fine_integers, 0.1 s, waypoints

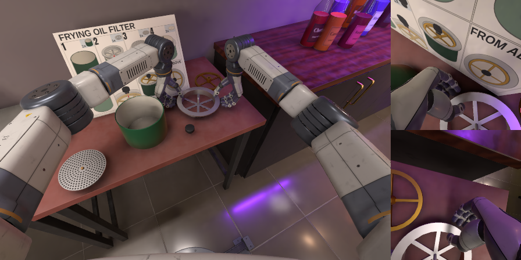R 694 -98 33, 1 62 -79, 3 -79 -62, 24, tips 15 27 124, 21 67 125, 4 66 125, -12 67 122, -28 69 109. L 691 75 34, 4 -61 -79, -1 -79 61, 24, tips 15 -28 125, 21 -66 125, 4 -66 125, -12 -67 122, -28 -69 109. Base. Head 0 51. Camera 126 0 530, 62 0 -78, 0 -100 0
69369,-9820,3289,-24761,-360,-321,2406,1494,2723,12449,2097,6650,12489,408,6607,12547,-1242,6730,12171,-2762,6929,10905,69076,7466,3362,24800,44,512,2390,1504,-2754,12451,2096,-6650,12489,408,-6639,12545,-1246,-6686,12164,-2762,-6930,10898,0,0,0,12,8986

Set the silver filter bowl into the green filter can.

69355,-8933,3086,-24766,-364,-325,2406,1504,2708,12451,2095,6646,12469,407,6610,12543,-1246,6795,12176,-2747,6980,10901,69090,6568,3087,24765,-147,444,2366,1515,-2740,12453,2095,-6646,12469,408,-6593,12543,-1248,-6683,12167,-2758,-6975,10893,1,-13,2,-71,8965
